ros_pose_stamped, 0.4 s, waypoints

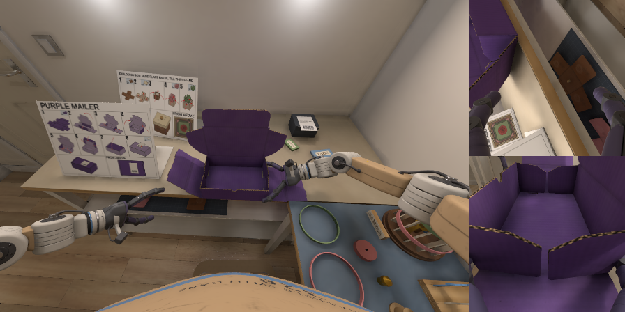R 444 -109 820, 4 91 -40, 100 -5 0, 126, tips 0 -90 135, 0 84 139. L 332 282 832, 55 -59 -59, -40 44 -80, 119, tips 0 68 146, 0 -67 147. Base. Head 0 49. Camera 99 1 1364, 66 0 -75, 0 -100 0
right_pose: {position: {x: 0.4439, y: -0.1086, z: 0.8202}, orientation: {x: -0.606, y: -0.579, z: -0.395, w: 0.377}}
right_gripper: {position: 0.1261}
right_thumb: {thumb_x: 0.0000, thumb_y: -0.0896, thumb_z: 0.1352}
right_index: {index_x: 0.0000, index_y: 0.0842, index_z: 0.1386}
left_pose: {position: {x: 0.3323, y: 0.2818, z: 0.8319}, orientation: {x: -0.327, y: 0.831, z: -0.418, w: 0.168}}
left_gripper: {position: 0.1186}
left_thumb: {thumb_x: 0.0000, thumb_y: 0.0677, thumb_z: 0.1459}
left_index: {index_x: 0.0000, index_y: -0.0674, index_z: 0.1465}
base: {forward: 0.0000, left: 0.0000, turn_left: 0.000}
head: {pan: 0.000, tilt: 0.851}

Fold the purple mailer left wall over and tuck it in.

right_pose: {position: {x: 0.4459, y: -0.1092, z: 0.8202}, orientation: {x: -0.605, y: -0.579, z: -0.395, w: 0.376}}
right_thumb: {thumb_x: 0.0000, thumb_y: -0.0908, thumb_z: 0.1342}
right_index: {index_x: 0.0000, index_y: 0.0854, index_z: 0.1374}
left_pose: {position: {x: 0.3744, y: 0.2601, z: 0.8425}, orientation: {x: -0.304, y: 0.851, z: -0.401, w: 0.148}}
left_gripper: {position: 0.1172}
left_index: {index_x: 0.0000, index_y: -0.0654, index_z: 0.1465}
